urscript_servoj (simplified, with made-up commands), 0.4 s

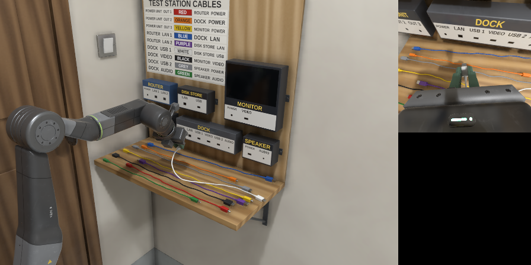R joints -5 18 72 12 46 -17, 663 17 906, 68 20 -71, 29 -96 0, 15. Torso joints 125. Base. Camera -201 -777 1426, 72 58 -37, 63 -78 0
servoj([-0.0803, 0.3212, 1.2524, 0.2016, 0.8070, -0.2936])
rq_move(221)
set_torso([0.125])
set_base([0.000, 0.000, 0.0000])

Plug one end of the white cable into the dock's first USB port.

servoj([-0.1381, 0.4138, 1.1730, -0.1025, 0.7724, 0.1388])
rq_move(255)
